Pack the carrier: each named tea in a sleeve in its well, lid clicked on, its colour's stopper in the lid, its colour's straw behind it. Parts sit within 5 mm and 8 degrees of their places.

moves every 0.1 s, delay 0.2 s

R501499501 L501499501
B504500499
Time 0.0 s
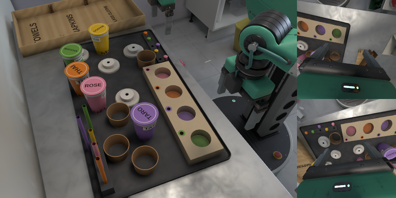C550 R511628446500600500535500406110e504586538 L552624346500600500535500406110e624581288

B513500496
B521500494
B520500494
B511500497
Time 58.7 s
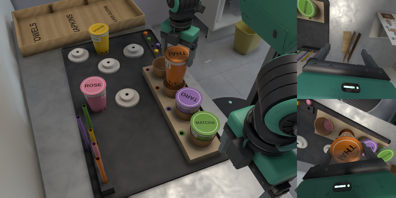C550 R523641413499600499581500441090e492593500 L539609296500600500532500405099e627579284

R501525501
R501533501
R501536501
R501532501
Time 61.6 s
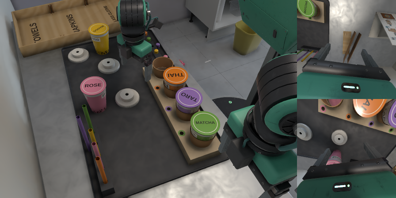C550 R482648407500600500569500428106e492595500 L539609296500600500532500405099e627579284

R448505493500505501500
R452508493500505501500
R458510494500506501500
R468512496500505501500
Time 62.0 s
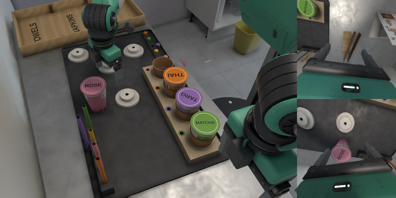C550 R460650404500600500563500423106e492595491 L539609296500600500532500405099e627579284

R480513498500504501500
R490512499500503501500
R497508500500502501500
R500504501
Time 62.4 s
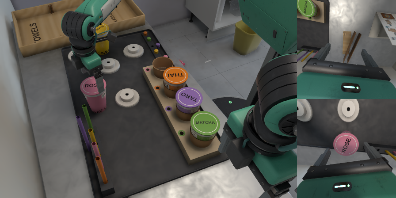C550 R450655403500600500558500419106e493597485 L539609296500600500532500405099e627579284

hold
hold
hold
R501507502499500500500
R501514502
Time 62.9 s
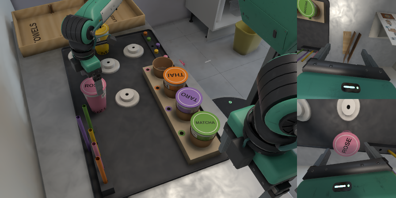C550 R449656403499600501558501418106e494598485 L539609296500600500532500405099e627579284

R501518502
R501517501
R502513501
R501507501
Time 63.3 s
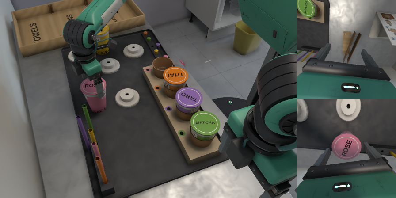C550 R449663403499600500558500418106e494601485 L539609296500600500532500405099e627579284

hold
hold
R501499501499500500481
hold
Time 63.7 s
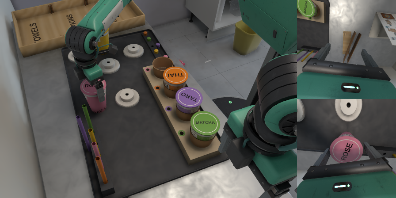C550 R449666403499600500558500418106e494602485 L539609296500600500532500405099e627579284

R501499502
R501499502500500500496
hold
hold
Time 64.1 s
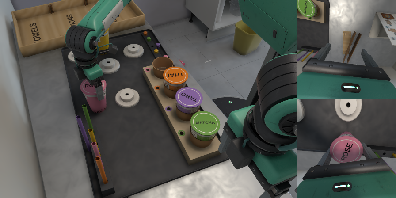C550 R449666403499600499558500418090e494602485 L539609296500600500532500405099e627579284

R502492502500499500500
R505483504500498500500
R514471509500496500500
R525463516500494500500
R534463521500494500500
R539468524500494500500
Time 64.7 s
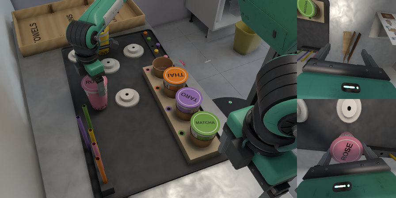C550 R454658405500600500561500421090e493598492 L538609296500600500532500405099e627579284

R542473525500495500500
R543477527500495500500
R543479527500495500500
R544481527500495499500
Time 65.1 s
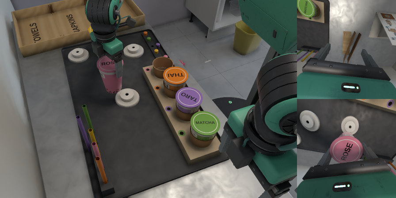C550 R470646415499600499567500426090e492593507 L539609296500600500532500405099e627579284

R546483527500495499500e503493528
R546485528500495500500e503492526
R546487529500495500500e504494524 Le498501500
R546491528500495499500e504497522
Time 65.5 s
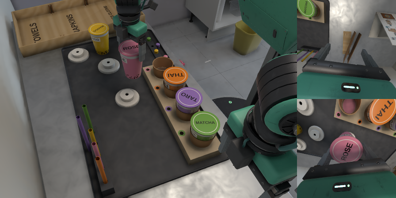C550 R489639425499600499573500432090e493590520 L539608296500600500532500405099e627579284

R541493525500494499500 Le499497500
R536500522500494499500
R526502516500495500500
R517507511500495500500
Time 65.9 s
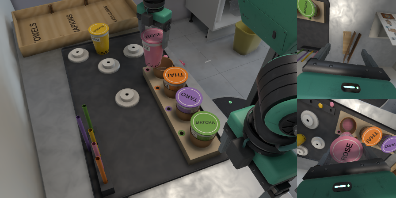C550 R507637436499600499578500438090e496588529 L539608296500600500532500405099e627579284

R508506505 L500499501
R503504502500498500500
R501501501
hold
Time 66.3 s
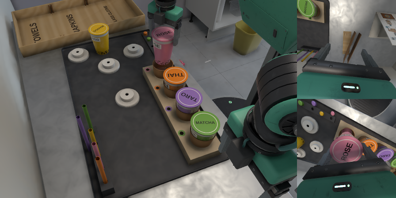C550 R514640439499600499581500442090e496590531 L538609297500600500532500405099e627579284

hold
R501505501
R501514500
R502526500
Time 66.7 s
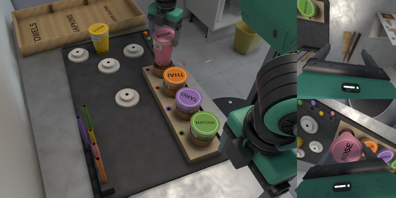C550 R513641439499600499582500443090e496591531 L539609297500600500532500405099e627579284

R502534501501500499500
R502535501
R502532501
R501524501
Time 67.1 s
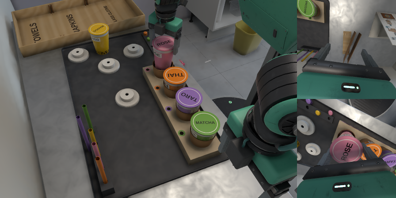C550 R514654439500600500582500443090e496598530 L539609296500600500532500405099e627579284

R501516502
R501508502
R501504501
R501501501
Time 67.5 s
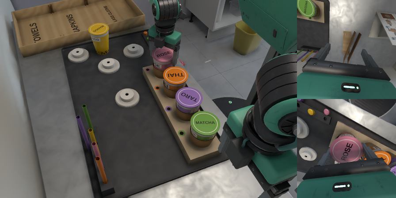C550 R514664439500600500582500443090e497603530 L538609297500600500532500405099e627579284

R501499501
hold
hold
R501499501499500500516
hold
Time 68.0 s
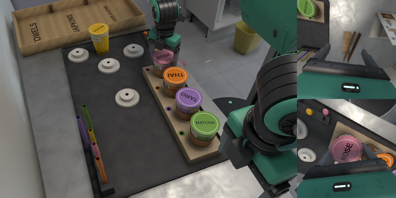C550 R514665439500600500582500443090e497603530 L539609296500600500532500405099e627579284

hold
hold
R500495501
R500487501500501500500
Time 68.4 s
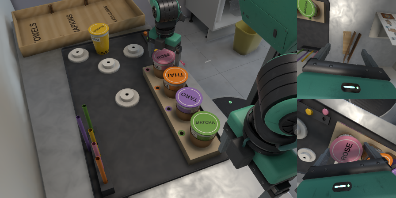C550 R514665439500600499582500443106e497604530 L539609297500600500532500405099e627579284

R497477506500504500495
R491469514500508500500
R483472526500511500478
R475484538500512500500
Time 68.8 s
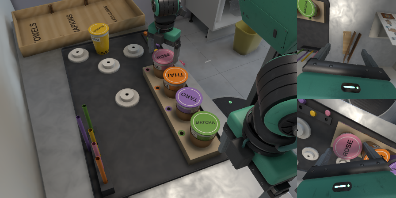C550 R512656441500600499578500438101e498599533 L539609296500600500532500405099e627579284

R470498545500511500489
R469508547500510500500
R470516545500510501500
R471521543501509501500
